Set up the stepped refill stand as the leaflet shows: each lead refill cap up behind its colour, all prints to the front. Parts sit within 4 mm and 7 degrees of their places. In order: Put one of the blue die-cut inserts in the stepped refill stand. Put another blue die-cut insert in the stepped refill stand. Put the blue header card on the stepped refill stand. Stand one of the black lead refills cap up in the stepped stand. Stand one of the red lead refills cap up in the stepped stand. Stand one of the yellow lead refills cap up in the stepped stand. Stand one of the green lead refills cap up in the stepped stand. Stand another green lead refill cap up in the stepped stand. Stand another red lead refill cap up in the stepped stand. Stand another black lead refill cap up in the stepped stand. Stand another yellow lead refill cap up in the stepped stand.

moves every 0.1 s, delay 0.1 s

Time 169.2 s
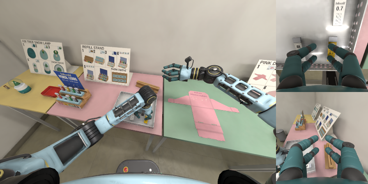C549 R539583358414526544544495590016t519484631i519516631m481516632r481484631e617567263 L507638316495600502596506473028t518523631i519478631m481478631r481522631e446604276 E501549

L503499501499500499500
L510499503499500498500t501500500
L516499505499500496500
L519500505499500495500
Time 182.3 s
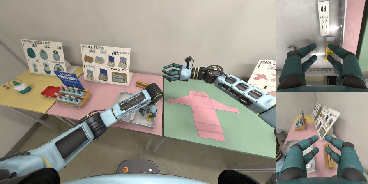C549 R539583357414526544544495590016t519484631i519516631m481516632r481484631e617567263 L515638319494600503594507466027t519521631i519478631m481478631r481521631e451597282 E501549

L491503501
L487503501
L483503502t499501500e486501502
L480503502r500501500
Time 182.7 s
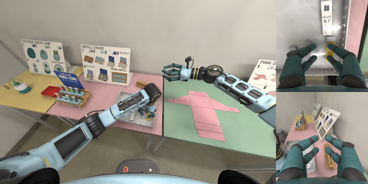C549 R539583358414526544544495590016t519484631i519516631m481516632r481484631e616567263 L512638320494600503594507466027t519522631i519478631m481478631r481521631e450598282 E501549

L482503502r500501501
L486503502
L492501501
L496500500
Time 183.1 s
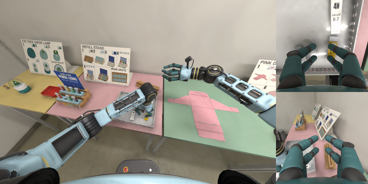C549 R539583357414526544544495590016t519484631i519516631m481516632r481484631e617567263 L508638321494600503594506466028t518522631i519478631m481478631r481522631e445598283 E501549

L503499501500500499500t501500500
L510499503499500497500
L517499504499500496500
L519500504498500495500
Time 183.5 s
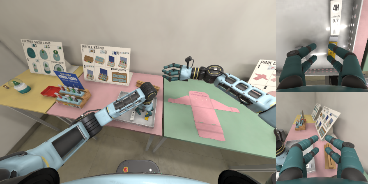C549 R539583357414526544544495590016t519484631i519516631m481516632r481484631e617567263 L509638321496600502594505466028t519522631i519478631m481478631r481521631e446598283 E501549

L516503503
L510506502
L505508500500500498500r500501500
L501509500r500502500
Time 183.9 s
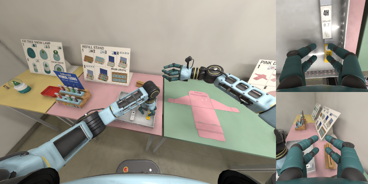C549 R539583357414526544544495590016t519484631i519516631m481516632r481484631e617567263 L514638323499600500594501466027t519522631i519478631m481478631r481520631e450596283 E501549

L500509500t500496501i500505500m500505500r500497501
hold
Lm500505500
Lt500497501i500505500m500505500r500498501
